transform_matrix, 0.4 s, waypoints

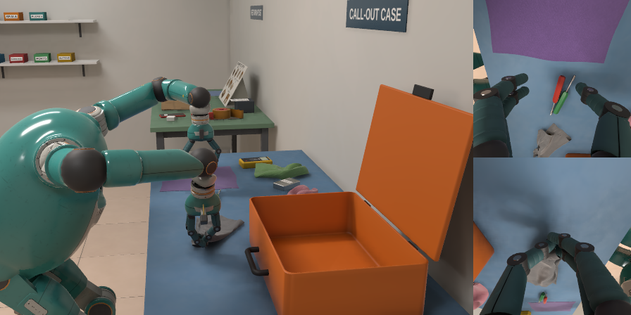R 435 -325 840, 0 25 -97, -100 0 0, 0, tips 0 -3 146, 12 1 147, -12 6 148. L 470 153 904, 0 0 -100, 100 1 0, 74, tips 0 46 145, 12 -45 147, -12 -45 147. Base. Camera 346 -1591 1419, 13 95 -27, 99 -14 -1
right matrix: -0.002 -1.000 0.002 0.435 -0.968 0.002 0.251 -0.325 -0.251 -0.002 -0.968 0.840; gripper: 0.000; thumb: 0.000 -0.003 0.146; index: 0.012 0.001 0.147; middle: -0.012 0.006 0.148
left matrix: -0.012 1.000 0.002 0.470 1.000 0.012 -0.005 0.153 -0.005 0.002 -1.000 0.904; gripper: 0.074; thumb: 0.000 0.046 0.145; index: 0.012 -0.045 0.147; middle: -0.012 -0.045 0.147
base: 0.000 0.000 0.000

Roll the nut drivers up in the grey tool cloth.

right gripper: 0.015; thumb: 0.000 -0.019 0.146; index: 0.012 0.018 0.147; middle: -0.012 0.018 0.147
left gripper: 0.075; index: 0.012 -0.045 0.146; middle: -0.012 -0.045 0.146
